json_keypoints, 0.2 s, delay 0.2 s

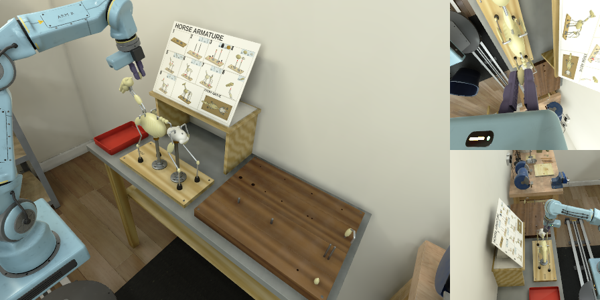R 548 -21 378, 25 -3 -97, 97 -7 25, 11. Base. Camera 70 -734 714, 64 47 -61, 62 -78 6
{"arm": {"points": [518.2, -17.2, 494.3, 532.9, -19.8, 374.2, 562.6, -22.0, 381.8]}, "base": [0.0, 0.0, 0.000]}

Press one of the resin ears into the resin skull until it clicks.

{"arm": {"points": [520.9, 15.3, 494.0, 541.4, 5.7, 375.8, 559.4, 13.5, 379.9]}}
